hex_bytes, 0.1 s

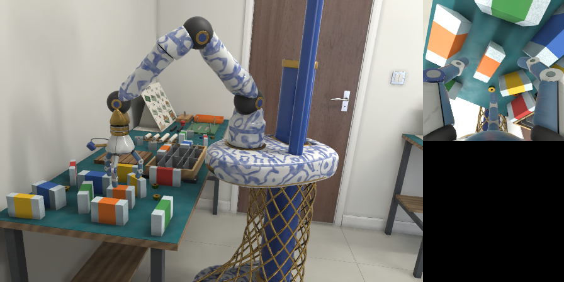R -282 438 1014, 0 100 -1, 6 1 100, 96, tips 0 -56 147, 49 28 147, -48 28 147. Base. Camera 1342, 1 28 96, 100 -5 0

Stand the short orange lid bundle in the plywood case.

800800800800800800529800800800800800800800800800800800800
